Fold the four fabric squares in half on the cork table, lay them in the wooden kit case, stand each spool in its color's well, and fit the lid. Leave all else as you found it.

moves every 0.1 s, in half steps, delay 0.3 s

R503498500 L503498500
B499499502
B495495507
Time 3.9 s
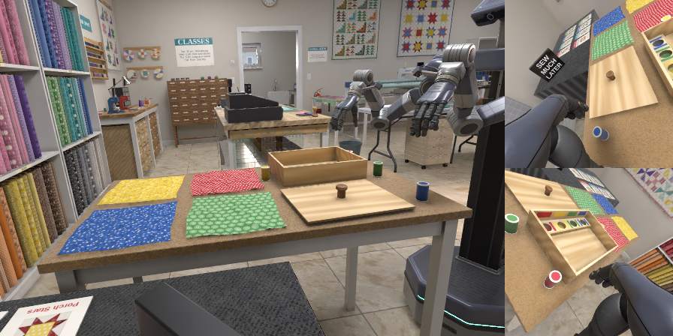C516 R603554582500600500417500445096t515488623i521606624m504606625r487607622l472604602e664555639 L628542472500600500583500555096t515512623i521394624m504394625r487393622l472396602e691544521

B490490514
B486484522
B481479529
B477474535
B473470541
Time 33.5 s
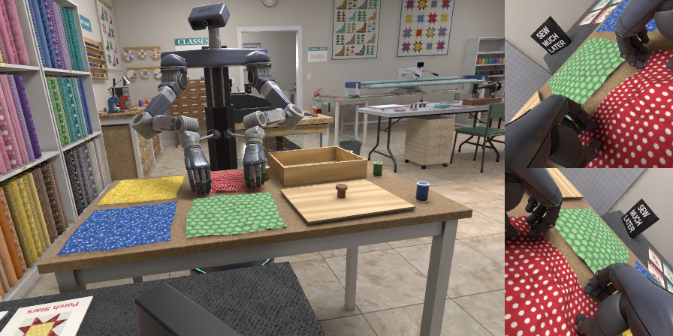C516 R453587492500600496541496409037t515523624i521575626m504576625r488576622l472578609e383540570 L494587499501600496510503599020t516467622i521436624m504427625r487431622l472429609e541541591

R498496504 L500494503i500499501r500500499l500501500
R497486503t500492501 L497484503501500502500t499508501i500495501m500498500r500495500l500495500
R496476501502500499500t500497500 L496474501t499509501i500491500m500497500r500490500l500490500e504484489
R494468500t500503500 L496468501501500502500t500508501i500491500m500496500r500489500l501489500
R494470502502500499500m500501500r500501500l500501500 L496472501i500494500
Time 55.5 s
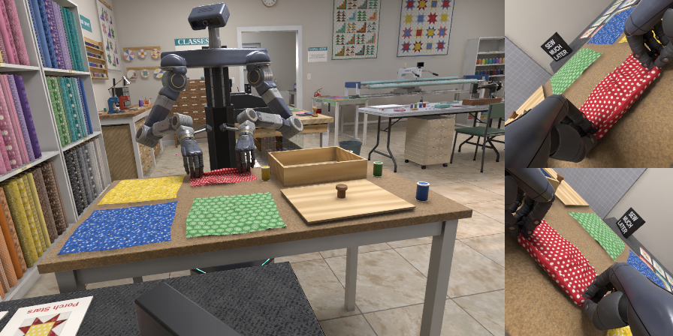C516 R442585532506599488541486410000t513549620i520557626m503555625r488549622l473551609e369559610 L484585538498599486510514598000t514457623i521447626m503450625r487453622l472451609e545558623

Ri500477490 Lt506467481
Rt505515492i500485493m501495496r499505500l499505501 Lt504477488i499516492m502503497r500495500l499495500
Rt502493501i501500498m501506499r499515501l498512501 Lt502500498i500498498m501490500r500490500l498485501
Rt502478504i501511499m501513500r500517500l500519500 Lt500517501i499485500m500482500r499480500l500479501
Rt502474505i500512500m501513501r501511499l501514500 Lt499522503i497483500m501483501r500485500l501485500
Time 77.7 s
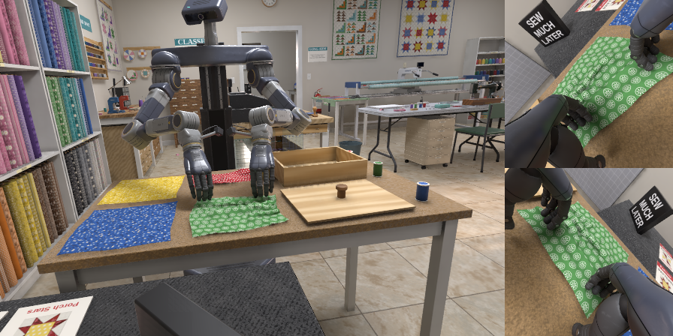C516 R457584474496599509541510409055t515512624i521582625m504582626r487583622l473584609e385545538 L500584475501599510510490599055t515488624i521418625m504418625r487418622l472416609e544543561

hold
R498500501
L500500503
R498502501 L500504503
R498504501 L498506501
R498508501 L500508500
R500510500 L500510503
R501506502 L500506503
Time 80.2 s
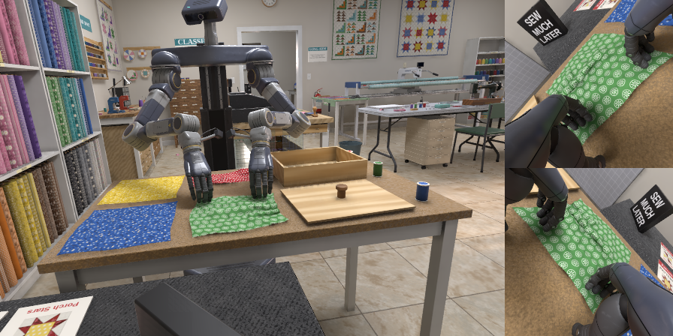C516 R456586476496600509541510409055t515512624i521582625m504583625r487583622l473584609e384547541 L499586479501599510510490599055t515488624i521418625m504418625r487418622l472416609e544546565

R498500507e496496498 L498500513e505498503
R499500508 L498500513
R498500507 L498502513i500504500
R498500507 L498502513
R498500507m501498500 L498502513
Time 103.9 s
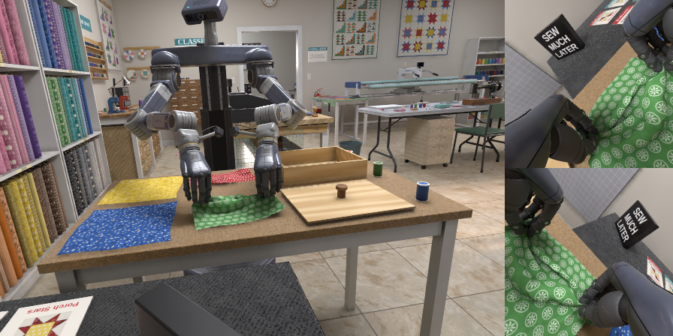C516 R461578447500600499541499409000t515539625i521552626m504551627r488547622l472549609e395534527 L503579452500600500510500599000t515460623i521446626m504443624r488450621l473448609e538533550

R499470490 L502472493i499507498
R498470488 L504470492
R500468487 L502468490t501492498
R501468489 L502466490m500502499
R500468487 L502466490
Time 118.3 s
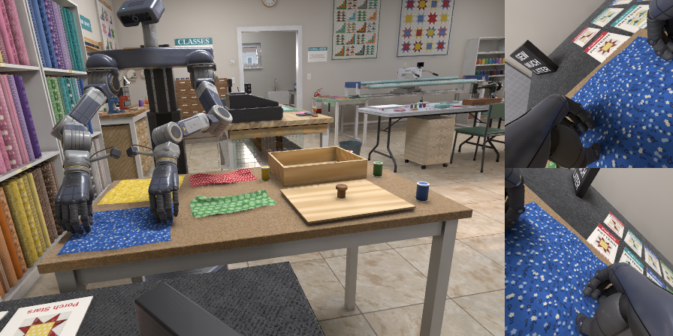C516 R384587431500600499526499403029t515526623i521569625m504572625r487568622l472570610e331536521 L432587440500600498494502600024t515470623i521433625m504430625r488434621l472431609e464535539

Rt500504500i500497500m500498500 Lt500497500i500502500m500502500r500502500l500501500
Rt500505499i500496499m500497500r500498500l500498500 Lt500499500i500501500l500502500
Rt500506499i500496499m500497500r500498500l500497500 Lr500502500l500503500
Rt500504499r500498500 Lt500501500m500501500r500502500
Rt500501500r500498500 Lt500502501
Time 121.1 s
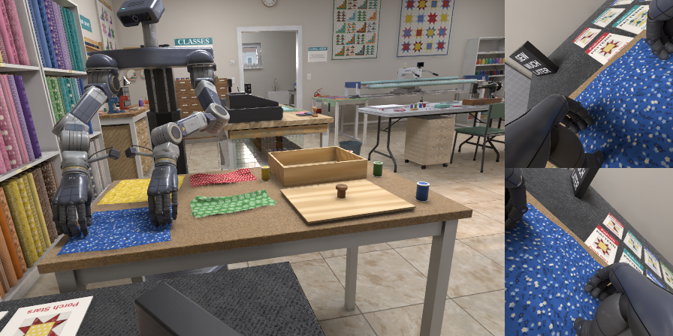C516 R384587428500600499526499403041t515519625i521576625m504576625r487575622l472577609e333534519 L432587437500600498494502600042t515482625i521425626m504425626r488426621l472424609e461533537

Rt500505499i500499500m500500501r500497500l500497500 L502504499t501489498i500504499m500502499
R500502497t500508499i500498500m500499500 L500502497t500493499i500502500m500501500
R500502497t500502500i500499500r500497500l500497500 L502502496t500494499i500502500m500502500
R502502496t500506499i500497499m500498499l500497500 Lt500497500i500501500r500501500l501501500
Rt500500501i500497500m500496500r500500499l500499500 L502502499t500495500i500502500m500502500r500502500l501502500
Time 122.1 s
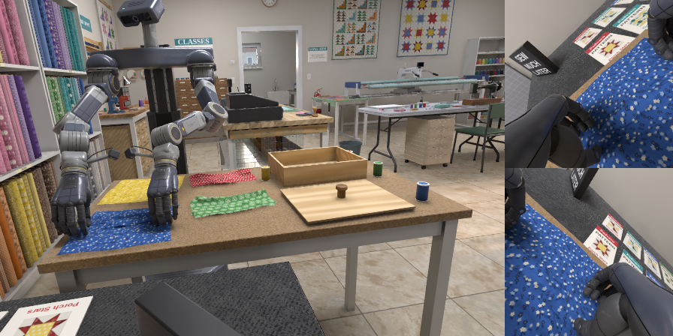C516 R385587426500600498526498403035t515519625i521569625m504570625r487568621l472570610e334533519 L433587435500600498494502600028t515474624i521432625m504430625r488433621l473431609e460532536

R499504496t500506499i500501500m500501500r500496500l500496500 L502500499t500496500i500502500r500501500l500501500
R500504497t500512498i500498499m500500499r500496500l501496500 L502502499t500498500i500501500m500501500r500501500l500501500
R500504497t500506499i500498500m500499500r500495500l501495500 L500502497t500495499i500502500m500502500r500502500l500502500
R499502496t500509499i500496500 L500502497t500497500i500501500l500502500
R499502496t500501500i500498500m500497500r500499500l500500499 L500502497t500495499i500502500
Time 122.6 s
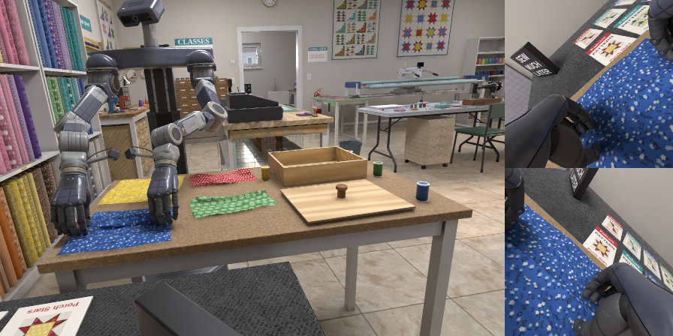C516 R385587425500600498526498404033t515517625i521565626m504565625r487564622l472566610e335532518 L433587434500600497494503600023t516471623i521434625m504432625r488435621l473433609e460531536

R500502497497500500500m500498500l500501500 L502502499t500495499i500502500m500501500r500501500l500501500
Rt500506499i500498500m500499500r500499500l500499500 Lt500494499m500502500r500502500l500501500
Rt500512498i500496499m500499499 L500502500497500500500i500502500l500502500
Rr500498500l500498500 Lm500502500r500502500
Rt500502500i500501500m500500501r500498500l500498500 Lt500496500i500502500m500502500l500502500
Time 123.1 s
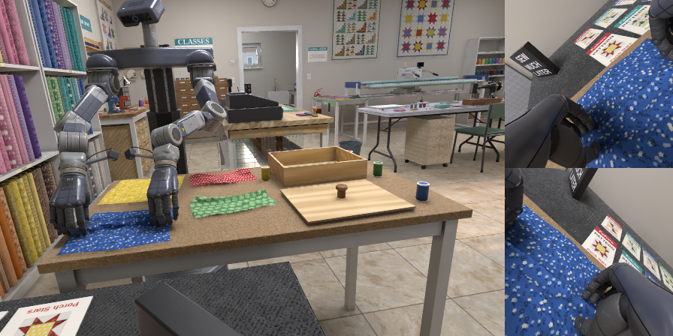C516 R385587424501600497526497403026t515521624i521562625m504563625r487560622l473562609e336532518 L433587433500600497494503600019t516469623i521437625m504434625r488437621l472435609e459531535

Rt500503500i500500501m500499501 Lt500496499r500502500
Rt501505499i500498500m500498500l500498500 Lt500496499i500502500m500502500l500502500
Ri500496499m500497499r500498500l500498500 Lt500496499m500502500r500502500l500502500
Rt501506499i500496499m500497499r500497500l500498500 L500500503
Li500502500l500501500
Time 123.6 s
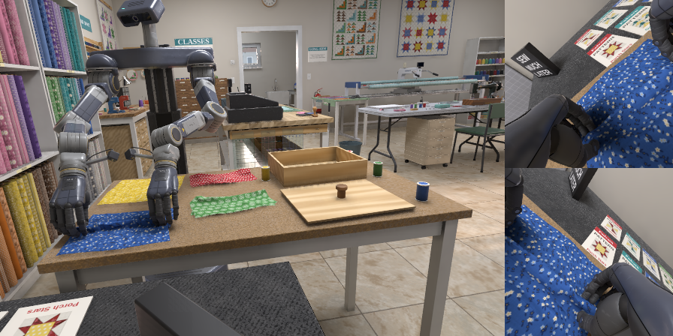C516 R385587424500600497526497404016t515529623i521559625m504562625r487557622l473559609e336532518 L433587433500600496494504600011t515465623i521439625m504437625r488440621l472438609e459531535

Rl500499500 Lt500497500m500501500r500501500l500501500
Rt500503500i500498500m500498500r500499500l500498500 Li500503499r500502500l500501500
Lm500502500l500502500
Rt500504499r500499500 Lt500497499i500503499r500502500
Rt500504499i500498500m500498500r500498500l500498500
Rt500505499i500497500m500498500r500498500 Lt500496499i500503500m500501500l500501500
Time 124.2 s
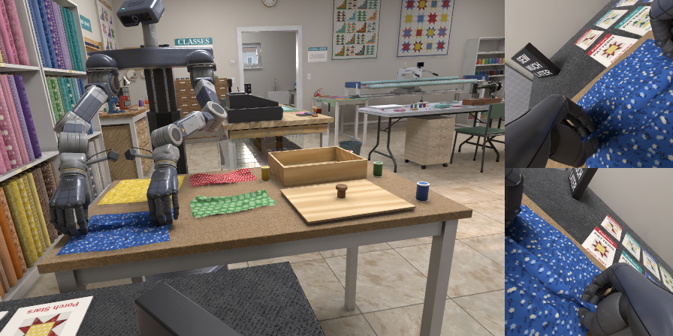C516 R385587424500600497526497404007t516534623i521554624m504558624r487554622l472556609e336532518 L433587433500600496494504600007t515462623i521441625m504439625r488443621l472441609e459531535

Rm500498500r500498500 Li500503499m500501500
Rt500504499i500497499m500498500r500498500l500498500 Lt500497499i500503499r500501500
Rt501505499i499496499m500498500r500498500 Lt500497499i500503499m500502500l501501500
Rm500498500l500498500
Rt501505499r500499500
Rt501506499i500495499m500498500r500498500l500499500 Li500503499
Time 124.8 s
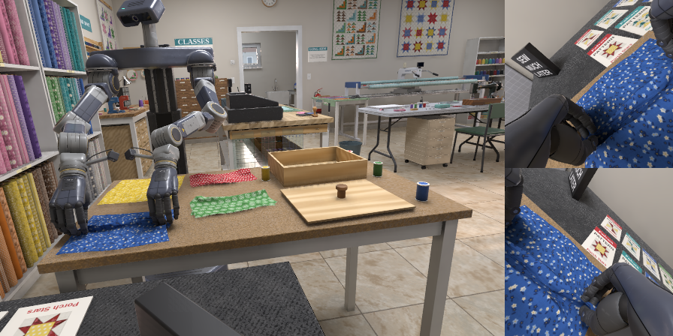C516 R385587424501600497526497404001t515537623i521552625m504555624r487551622l472553609e336532518 L433587433500600496494504600002t516459622i521442624m504441625r488445621l472443609e459531535

R500498503l500499500 Lr500501500
Rt501507498i500495498r500498500l500498500 L501498504i500504499
Ri500494498m500498500r500498500
Ll500501500
Lt500497499
Rt502507498m500498499
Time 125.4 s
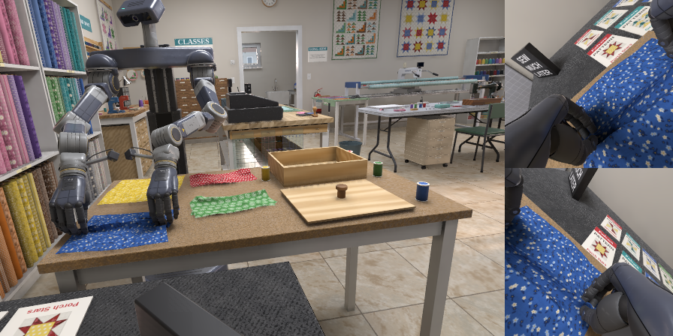C516 R385587424501600497526497404000t514538623i521552625m504552625r487548622l472550609e336532518 L433587433500600496494504600001t516459622i521443625m504442625r488446621l473444609e459531536

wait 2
R500494503i499494498 L501494502
R500488503 L501488502503500500500
R500480503502500499500e498486491 L501482502
R497478503503500500500 L501476502
R497476503 L501474502502502499500m500501500
R500476503501500502500 L501476502503500500500e499478490
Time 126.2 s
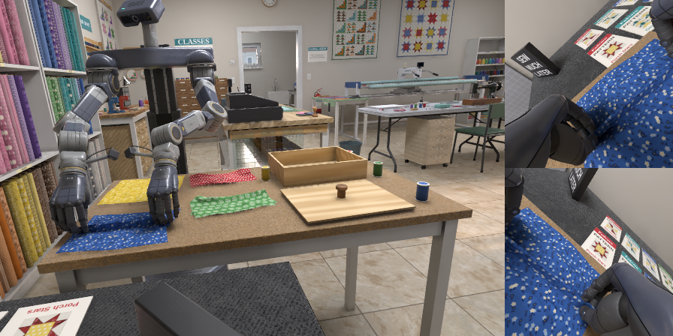C516 R385586424501600497526497404000t514538623i521551625m504551625r487547622l472549609e335532518 L433586433500600497494503600000t516458622i521444624m504443625r488446621l473445609e459531535

R500476503 L501478502503500500500
R500478503503500500500 L503478500r500501500
R498482504 L501482502503500500500t500497500
R500484503 L501484502
Li499503499l500501500
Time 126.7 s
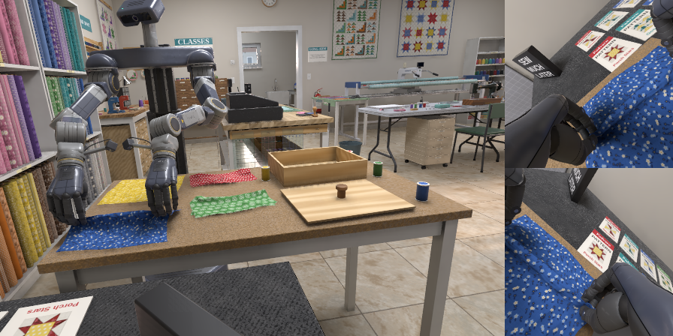C516 R385580424500600499526499403000t514538623i521551625m504551625r487547622l472549609e334529516 L434580433500600499495501600000t516458622i521444624m504444625r488446621l473445609e460527534

R500496503 Lt500497499i499504499m500501499r500501500
L501498504l500501500
hold
Lm500501500
hold
R498490501 L501490502
R500476497 L503476497t501496499i500504499
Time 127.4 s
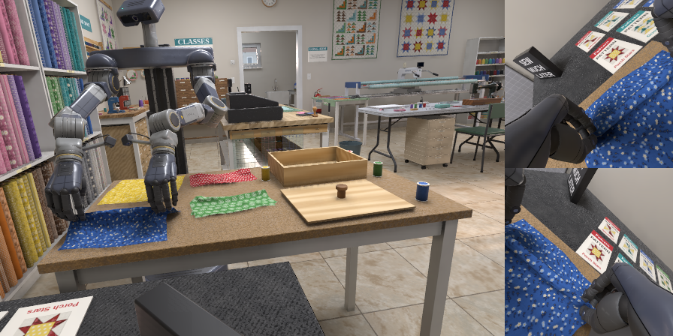C516 R385577424500600500526500403000t514538623i521551625m504551625r487547622l472549609e334527516 L434578432500600500495500600000t515457622i521444625m504445624r488448621l473446609e460526533

R500466494 L503466495l500501500
R502462496 L502464496
R499460496 L502462496i500505499m500501500r500501500
R499462496 L502460496
R500462494 L502462496
R500464497 L502464499t501495498m500501500l500501500
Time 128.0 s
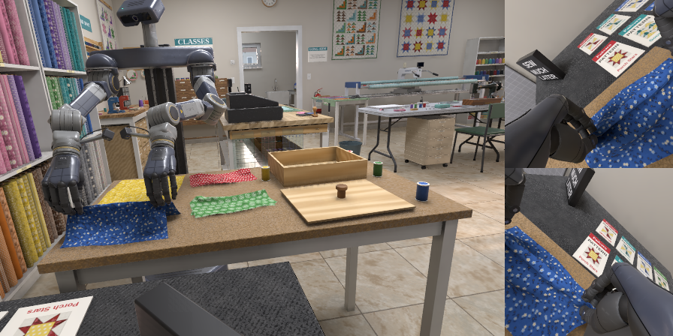C516 R385571423500600500526500403000t515538623i521551626m504551625r487547622l472549609e335525514 L434572431500600500495500600000t515457623i521444625m504445624r488448621l473446609e460523532

R502466499 L502466499i499505498r500501500
R500470500 L503468500
R500472500 L501474502
R500476500 L501476502
R500482503 L501482502
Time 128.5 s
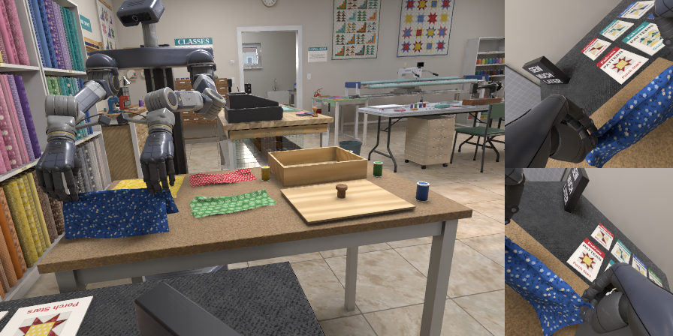C516 R385563421500600500526500403000t515538623i521551626m504551625r487547622l472549609e336520513 L434563429500600500495500600000t515457623i521445625m504446624r488449621l473447609e459518530

R500488503 L503488503
R498492504 L501494504
R498500507 L501500507
R498508513 L500508513
R497518518 L498516520
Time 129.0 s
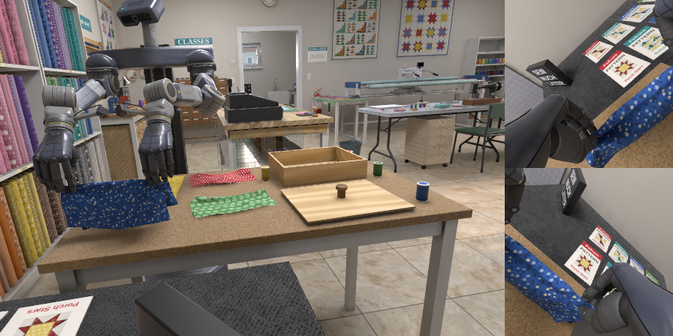C516 R385557421500600500526500403000t515538623i521551626m504551625r487547622l472549609e336517512 L435557429500600500495500600000t515457623i521445625m504446624r488450621l473448609e459515529

R495522522 L497522524
R495522525497500500500e478524511 L498524525497500500500
R495524528493500498500e470528515 L498524528493500501500e527532519
R493524529492500496500 L497524531492500499500
R493524532490500498500 L496524532490500498500
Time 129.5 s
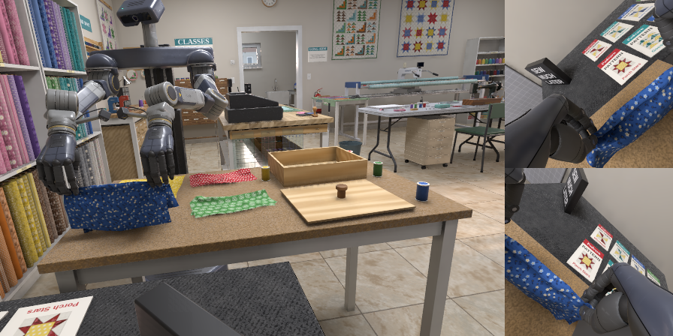C516 R385560424500600500526500403000t515538623i521551626m504551625r487547622l472549609e333521513 L434560432500600500495500600000t515457623i521445625m504446624r488450621l473448609e462519531

R494526534490500498500 L496526532489500499500
R494526534490500498500 L497526534490500501500
R494526534490500498500 L496526535490500501500
R493526535492500496500 L496526535490500501500
R493524532492500496500 L497524534492500499500
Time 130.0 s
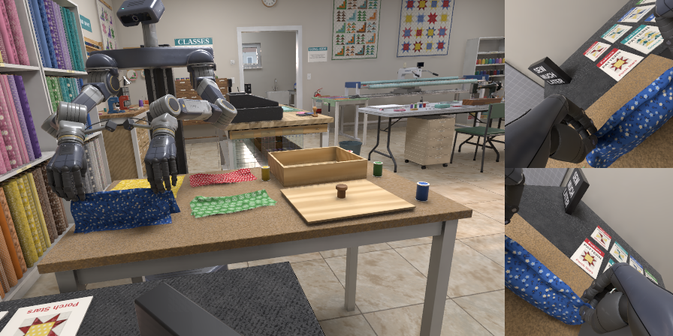C516 R384567431502600492526491404000t515538623i521551626m504551625r487547622l472549609e324531520 L433567439501600492495508599000t515457623i521445625m504446624r488450621l473448609e469530538

R495522531493500498500 L496522532493500498500
R493522529 L496522529
R495522528 L496522527
R495522528 L496522527e506514516
R495520525 L496520527e507514518
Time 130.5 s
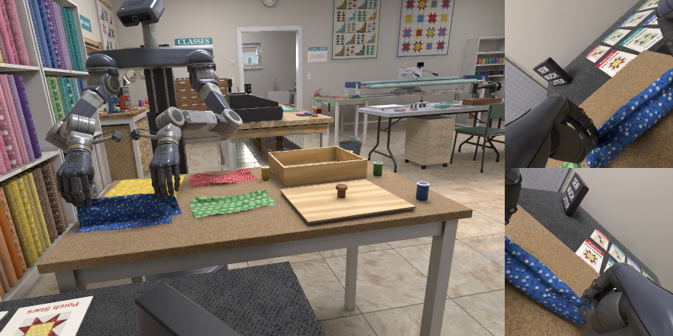C516 R382574439504599483526483405000t515538623i521551626m504551625r487547622l472549609e319542529 L432574448501599483495517598000t515457623i521445625m504446624r488450621l473448609e473541548

R495518525 L498518525e504514517
R497516524 L498518525
R495516522 L498516523
R495516522e492510515 L497516521
R497514521 L497514521
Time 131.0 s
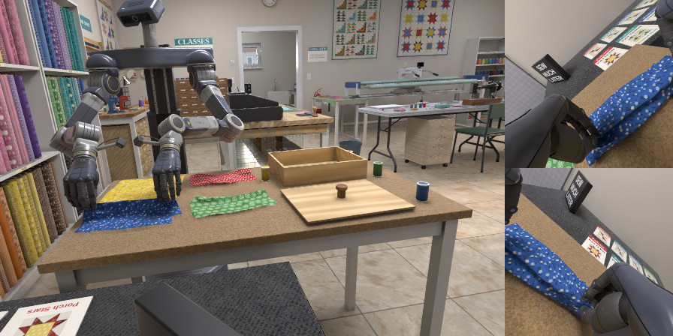C516 R381580446504599483526483405000t515538623i521551626m504551625r487547622l472549609e317548535 L430580454501599483495517598000t515457623i521445625m504446624r488450621l473448609e474545553

R497512518 L498512520
R499512517 L499510517
R498508513 L500508513
L501504507
hold
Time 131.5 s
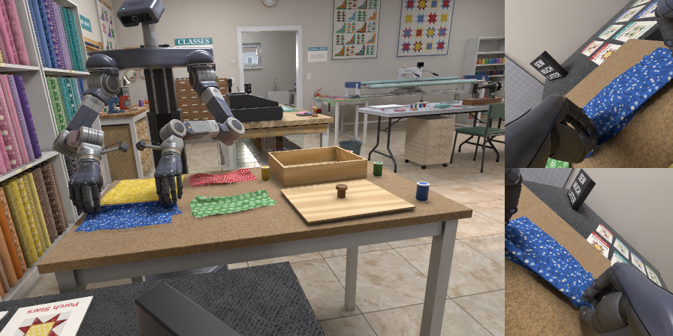C516 R380584451504599483526483405000t515538623i521551626m504551625r487547622l472549609e316551540 L430584460501599483494517598000t515457623i521445625m504446624r488450621l473448609e474549558

hold
hold
Rt501502499i500500499m500503500r500506500l499505501 Lt500501500i500501499m500497500r499495501l499495500
Rt501493500i500510500m500512501r500513501l499512501 Lt500511501i500492500m500490501r499488501l499489501
Rt500487501i500517500m500513500r500521500l500522500 Lt500517502i500487500m500486501r500485500l500486500
Rt500486501i500517500m500514500l501517500 L498498501t500515502i500488501m500488501r501490499
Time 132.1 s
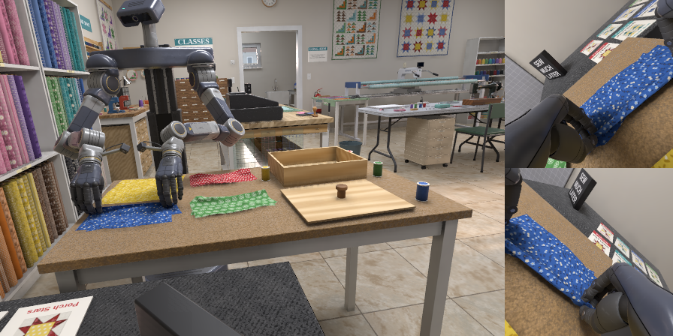C516 R380585453504599483526483405000t515538623i521551626m504551625r487547622l472549609e315552541 L429585461501599483495517598000t515457623i521445625m504446624r488450621l473448609e474551559

Rt500492501i500510500m500508500r500510499l501508499 Lr500491500l501493499
Rl501503499 Lt500504500l500494500
hold
Rr500501500 Lr500499500
hold
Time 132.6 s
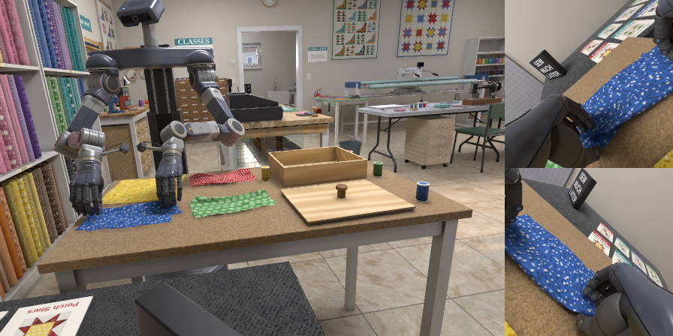C516 R380585453504599484526483405029t515525624i521569625m504568625r487568622l472570610e315552541 L430585461501599483495517598027t515474625i521432626m504431625r488434621l472433609e474551559

R500496503t500498500i500502500m500502500r500502500l500502500 L500496503t500502500i500497500m500498500r500498500l500498500
R500484503 L500486503
R500470503t500496500i500503500m500504500r500504500l500504500 L501472502t500503500i500497500m500497500r500497500l500497500
R500462503t500496500i500503500m500504500r500504500l500504500 L501460502t500504500i500497500m500496500r500496500l500496500
R500460503i500503500m500504500r500504500 L500456503
R501460502t500495500i500505500m500505500r500504500l500504500 L498460501501500502500t500505500i500495500m500495500r500495500l500495500e509482482
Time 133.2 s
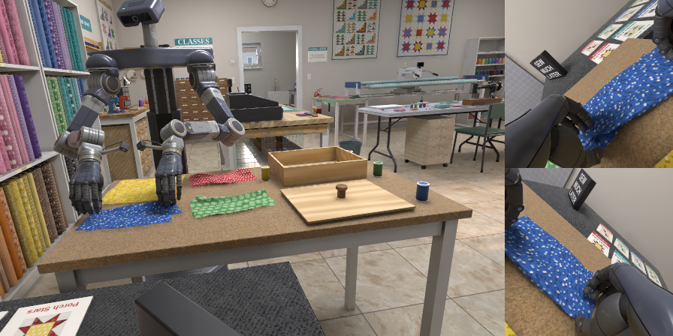C516 R380583453504599483526483405033t515523624i521571625m504571625r487571621l472574609e315552541 L429584461501599483495517598033t515477624i521429626m504429626r487429622l472427609e474550559

R500462503503500500500m500503500 L500464503503500500500t500503500i500497500m500497500r500497500l501497500e509480482
R499468511510500502500t500494500i500506500m500505500r500505500l500506500 L499470511508500501500t500506500i500494500m500494500r500494500l501494500
R500474521514500504500t500497500i500503500m500503500l500503500 L497472521514500501500t500503500i500497500m500498500r500497500l500497500
R497480531514500504500t500495500i500505500m500506500r500506500l500505500 L495478531516500500500t500506500i500494500m500494500r500494500l500495500
R496482535512500505500m500503500r500503500e494486490 L494482534514500501500t500503500i500497500m500498500r500498500l500498500
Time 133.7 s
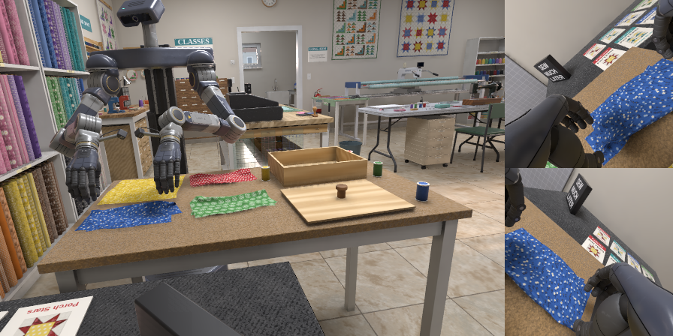C516 R380573453504599485526485405046t515516624i521577625m504577625r487577621l472580609e314549538 L430573461501599485494515599044t515483624i521423626m504423626r487423622l472421610e476547555

R496488535511500504500t500495500i499505500m500505500r500504500l501502500e492490494 L494488534511500501500t500506500i500495500m500495500r500495500l500495500
R497492531510500502500l500503500 L495494531510500499500t500504500
R498496520i500502500 L498498520507500499500
L499498508l500499499
Ll500501500
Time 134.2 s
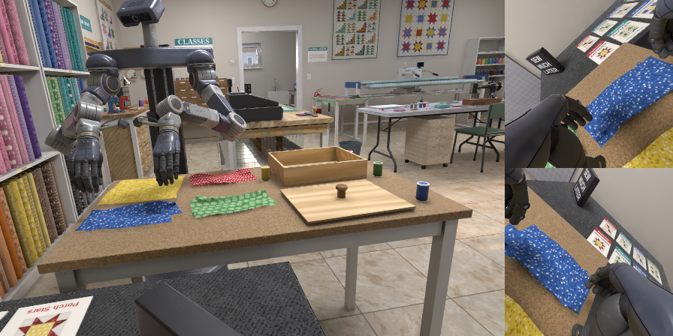C516 R379569461501600496526496404058t515511625i521584625m504583625r487584622l472586609e313545534 L428569469500600496494504600056t515489624i521417626m504417626r487417622l472414610e477544553

hold
L502500496
L512504474497500500500
L523510449496500501500
L530516433493500501500e500482482
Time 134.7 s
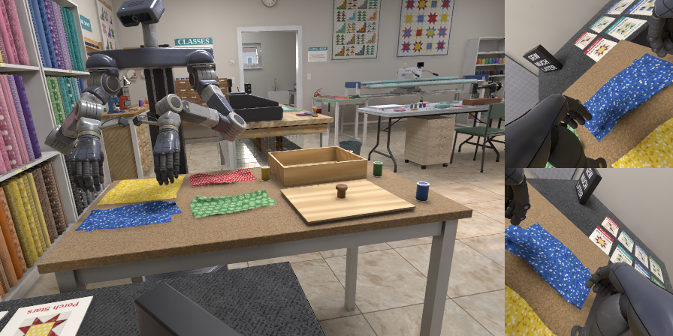C516 R379569463500600498526498403062t515509625i521585625m504586625r487585621l472588609e313545535 L428569471500600499494501600062t515492624i521415626m504415626r487414622l472412609e477544553

L533518428492500499500
L531520429489500499500
L528524437489500499500
L520524452490500501500
L513524466492500499500
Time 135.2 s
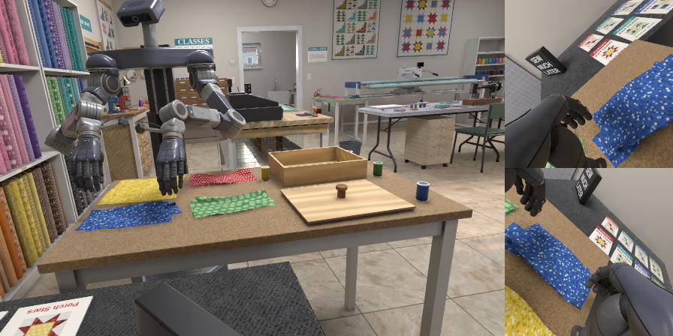C516 R379569463500600498526498403062t515509625i521585625m504586625r487585621l472588609e313545534 L434572457500600496494504600062t515492624i521415626m504415626r487414622l472413610e476540549

L509526477
L506524485497500500500
L502520493
L500516497
L500510500
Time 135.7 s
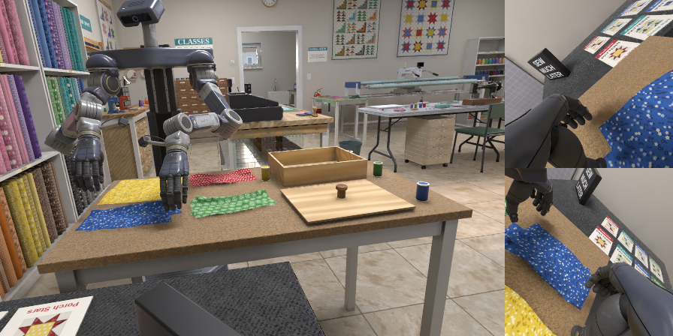C516 R379569463500600498526498403062t515509625i521585625m504586625r487585621l472588609e313545535 L439579444501599489495511599062t515492624i521415626m504415626r487414622l472413610e473539546

hold
hold
hold
L500504503
L500512503
L500514503
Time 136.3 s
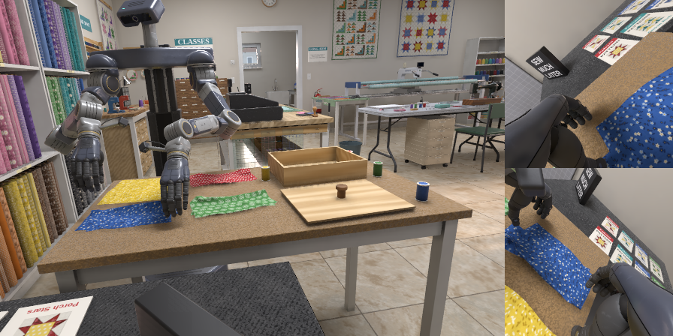C516 R379569463500600498526498403062t515509625i521585625m504586625r487585621l472588609e313545535 L439583443500599488495512599062t515492624i521415626m504415626r487414622l472413610e472540546

L501508502
L500504500
L498502501
L500500503
hold
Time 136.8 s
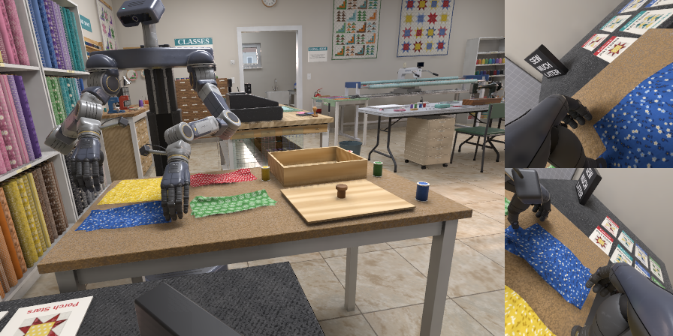C516 R379569463500600498526498403062t515509625i521585625m504586625r487585621l472588609e313545535 L439586442501599488495512599062t515492624i521415626m504415626r487414622l472413610e471541546

hold
Lt501499500
hold
L500500497
L501500492
L499500490t501499500
L499500490
L502500490
L502500490t501497501
